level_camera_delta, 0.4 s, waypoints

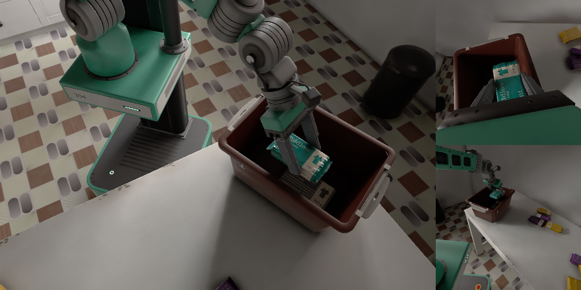R 193 585 342, 41 84 -36, -66 0 -75, 65. Camera 769, 1 84 54, 100 -1 0

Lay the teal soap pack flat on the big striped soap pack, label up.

R540590500500498499490
